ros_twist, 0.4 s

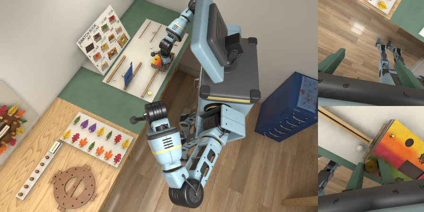R 312 -334 862, 0 0 -100, 50 -87 0, 32. L 283 320 1229, 0 0 -100, 0 -100 0, 110. Base. Camera 260 647 2120, 2 -46 -89, -98 -16 6

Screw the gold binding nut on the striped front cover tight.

right_twist: {linear: {x: 0.000, y: 0.000, z: 0.000}, angular: {x: 0.00, y: 0.00, z: 0.01}}
right_gripper: {position: 0.000}
left_twist: {linear: {x: 0.000, y: 0.000, z: 0.000}, angular: {x: 0.00, y: 0.00, z: 0.00}}
left_gripper: {position: 0.110}
cmd_vel: {linear: {x: 0.000, y: 0.000}, angular: {z: 0.000}}
